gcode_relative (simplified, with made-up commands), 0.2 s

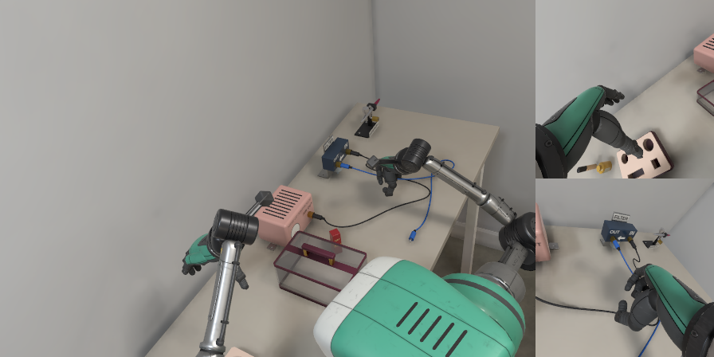R 496 -521 77, 15 12 -98, 71 -70 2, 11, tips 18 29 106, 18 65 108, 7 44 74, -10 40 66, -21 39 60. L 564 49 279, 0 0 -100, -100 0 0, 96, tips 15 12 123, 21 -106 124, 4 -106 125, -13 -107 122, -28 -104 102. Base. Camera -24 454 1053, 55 -56 -62, -79 -59 -17

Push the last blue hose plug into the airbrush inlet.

T1 G91 G1 X-18.7 Y7.3 Z-3.3 A-0.1 B0.4 C8.1 S10.7
